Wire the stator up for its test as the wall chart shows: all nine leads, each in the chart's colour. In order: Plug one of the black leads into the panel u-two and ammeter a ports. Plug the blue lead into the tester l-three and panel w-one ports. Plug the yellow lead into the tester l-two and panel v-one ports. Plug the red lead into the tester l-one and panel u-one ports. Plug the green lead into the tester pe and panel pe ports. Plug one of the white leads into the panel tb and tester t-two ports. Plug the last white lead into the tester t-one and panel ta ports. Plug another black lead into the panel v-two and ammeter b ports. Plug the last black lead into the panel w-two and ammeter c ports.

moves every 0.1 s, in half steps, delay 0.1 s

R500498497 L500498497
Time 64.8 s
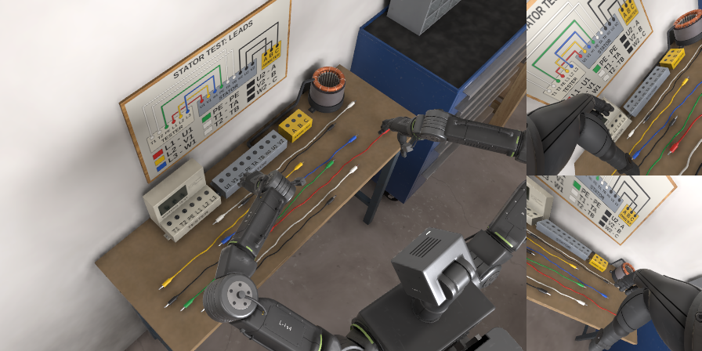C558 R596808473500600500445500583081t513490603i518589604m503590605r489590602l476588586e677758420 L499810431500600500555500416081t513510603i518411604m503410605r489410602l476412586e484763340

Lm500501500
Li498500500m500516499r500509501l500502501
Li497500500m500537488r500536496l502520506
Li496500500m501547468r502554473l505545497
Li497500500m502536463r502544457l506552473
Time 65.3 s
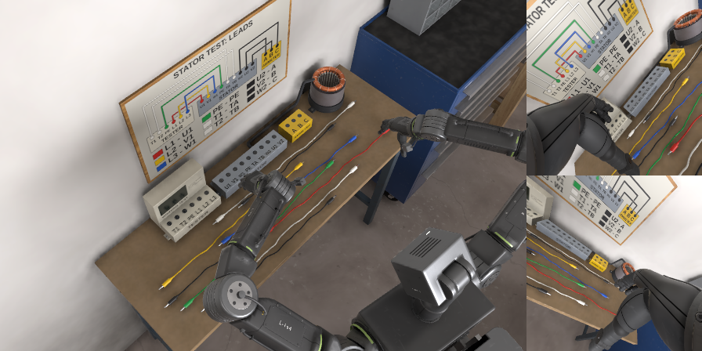C558 R596808473500600500445500583081t513490603i518589604m503590605r489590602l476588586e677758420 L499810431500600500555500416073t513510603i516411604m503438599r489434602l477424590e484763340

Lm501516473r502521462l504533460
Li499500500m501504488l502511468
Lm500501494l500500488
Lm500500496r500500498l501500498
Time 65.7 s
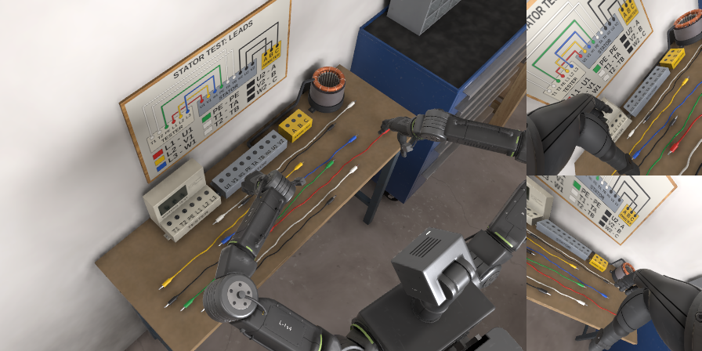C558 R596808473500600500445500583081t513490603i518589604m503590605r489590602l476588586e677758420 L499810431500600500555500416061t513511603i513411604m505463566r491467560l482468553e484763340

Rm500499500 Lm500500497r500500498l500500498
Ri498500500m500484499r500491501l500498501 Ll500500498
Ri496500500m500463488r500464495l502480506 Lr500500498
Ri496500500m501453468r502446473l505455497 Ll500500499
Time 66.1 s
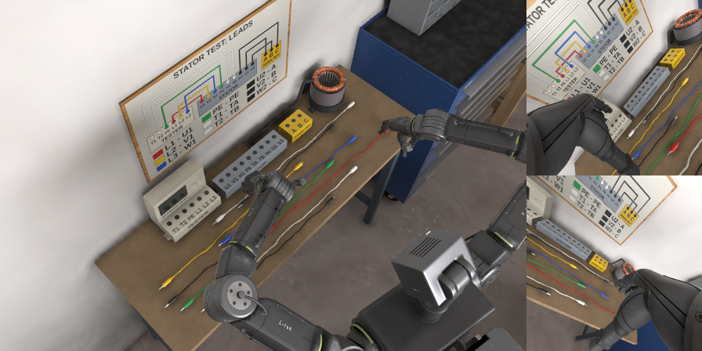C558 R596808473500600500445500583081t513490603i517589604m503580605r489584603l476586587e677758420 L499810431500600500555500416061t513511603i513411604m505463562r491467557l482468551e484763340

Ri497500500m502464463r502456456l506448473
Rm501484473l503467461 Lr500499499
Rm501496488l502489470
Rm500499494l500500486
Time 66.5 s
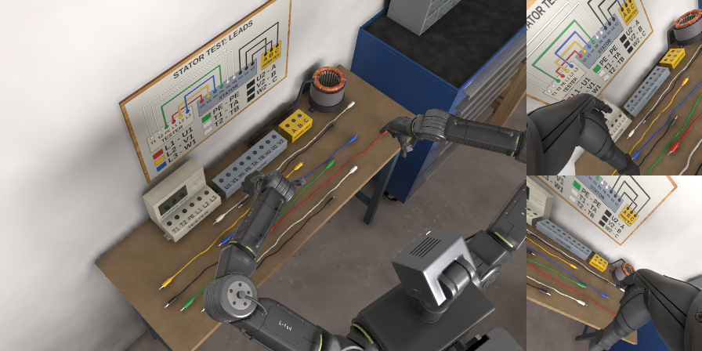C558 R596808473500600500445500583061t513490603i513589604m505537569r491533564l482532565e677758420 L499810431500600500555500416061t513511603i513411604m505463562r491467556l482468550e484763340

Rm500500496r500501496l501500495
R500496497r500500498l501500498 L500496497
R500486497r500500498l500500499e499488502 L500488497e500488503
R501472496r500500498e499472502 L500474497e500474503
